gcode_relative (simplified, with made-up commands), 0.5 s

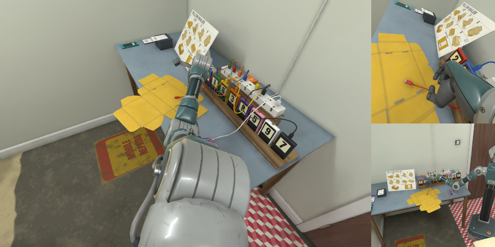R 178 -814 892, 20 2 -98, 11 -99 0, 7, tips 18 31 106, 18 63 108, 6 44 75, -10 40 66, -21 39 59. Base. Head -80 49. Camera 65 -83 1441, 12 -64 -76, -98 -18 0

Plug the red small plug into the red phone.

G91 G1 X7.0 Y0.0 Z-49.2
